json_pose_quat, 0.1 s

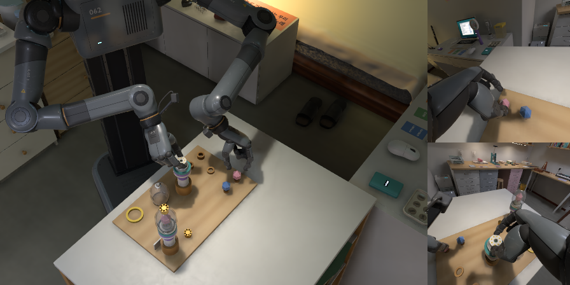R 520 7 159, 15 43 -89, 89 -45 -7, 12, tips 16 26 123, 25 65 125, 6 45 64, -13 42 57. L 562 184 82, 32 -18 -93, -38 -92 5, 21, tips 17 -21 124, 26 -72 125, 6 -44 75, -13 -40 67. Camera 1372 -288 1279, -59 28 -76, 45 89 -1
{"right": {"position": [0.520, 0.007, 0.159], "rotation": [0.150, -0.834, -0.500, -0.180], "gripper": 0.012, "thumb": [0.016, 0.026, 0.123], "index": [0.025, 0.065, 0.125], "middle": [0.006, 0.045, 0.064], "ring": [-0.013, 0.042, 0.057]}, "left": {"position": [0.562, 0.184, 0.082], "rotation": [0.061, 0.965, -0.186, 0.175], "gripper": 0.021, "thumb": [0.017, -0.021, 0.124], "index": [0.026, -0.072, 0.125], "middle": [0.006, -0.044, 0.075], "ring": [-0.013, -0.040, 0.067]}}

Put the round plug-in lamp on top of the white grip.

{"right": {"position": [0.520, 0.007, 0.155], "gripper": 0.000, "thumb": [0.021, 0.050, 0.115], "index": [0.023, 0.041, 0.115]}, "left": {"gripper": 0.020, "thumb": [0.017, -0.021, 0.123]}}
